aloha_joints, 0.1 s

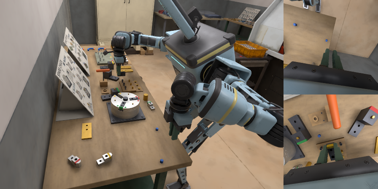R joints 111 55 -74 118 90 -100 64, 452 -254 115, 0 -1 -100, -3 -100 1, 20. L joints 135 85 -89 120 -80 105 37, 379 427 183, -1 0 -100, 1 100 0, 12. Torso joints 382. Base. Camera 672 862 661, -29 -80 -53, -95 29 8
[2.355, 1.480, -1.545, 2.102, -1.390, 1.827, 0.638, 0.11, 1.929, 0.953, -1.295, 2.052, 1.563, -1.752, 1.118, 0.18, 0.382, 0.000, 0.000, 0.000]

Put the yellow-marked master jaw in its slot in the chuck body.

[2.355, 1.481, -1.545, 2.103, -1.389, 1.827, 0.638, 0.11, 1.956, 0.792, -1.313, 1.947, 1.552, -1.767, 1.480, 0.14, 0.381, 0.000, 0.000, 0.000]
